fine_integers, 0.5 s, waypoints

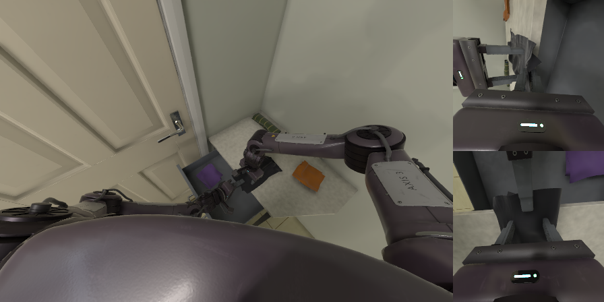R 440 -54 814, 0 0 -100, 71 71 0, 60. L 408 -19 803, 66 -66 -34, -24 24 -94, 10. Base. Head 9 57. Camera 124 11 1530, 53 8 -84, 15 -99 0
44039,-5356,81374,-12056,-29006,65,6033,40808,-1931,80274,-8693,20937,-14674,1038,0,0,0,1524,9982

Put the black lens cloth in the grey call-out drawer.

44004,-5386,81373,-12106,-28980,72,6034,40580,-1763,80474,-8665,20972,-14660,538,-12,12,7,1530,9976
